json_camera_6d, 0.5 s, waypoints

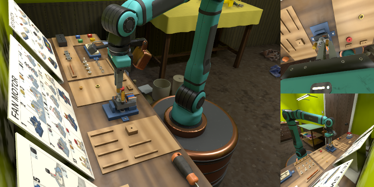R -77 -36 850, -6 82 57, -37 -55 75, 11. Camera 565, 7 -82 -57
{"arm": {"position": [-0.077, -0.036, 0.850], "rotation": [-0.929, 0.162, -0.333, -0.365, -0.552, 0.750], "gripper": 0.011}}

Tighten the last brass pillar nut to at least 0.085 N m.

{"arm": {"position": [-0.078, -0.036, 0.850], "rotation": [-0.868, -0.328, 0.373, 0.492, -0.471, 0.732], "gripper": 0.000}}
